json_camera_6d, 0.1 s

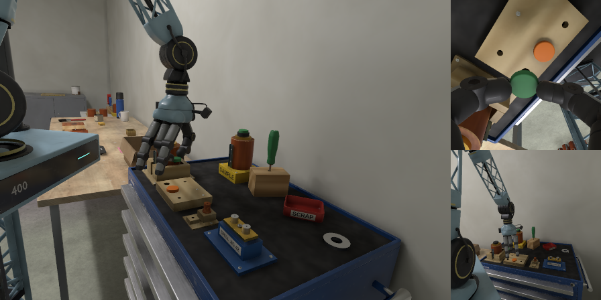R -142 23 745, -7 97 24, -43 19 -89, 25, tips 0 -27 158, 30 104 172, 0 21 161, -30 104 172. Camera 339, 7 -96 -27
{"arm": {"position": [-0.142, 0.023, 0.745], "rotation": [0.902, 0.168, -0.399, -0.426, 0.185, -0.886], "gripper": 0.025, "thumb": [0.000, -0.027, 0.158], "index": [0.030, 0.104, 0.172], "middle": [0.000, 0.021, 0.161], "ring": [-0.030, 0.104, 0.172]}}

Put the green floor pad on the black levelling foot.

{"arm": {"position": [-0.158, -0.024, 0.788], "rotation": [0.905, 0.175, -0.388, -0.417, 0.192, -0.888], "gripper": 0.010, "thumb": [0.000, -0.019, 0.154], "index": [0.030, 0.098, 0.175], "middle": [0.000, 0.009, 0.155], "ring": [-0.030, 0.098, 0.175]}}
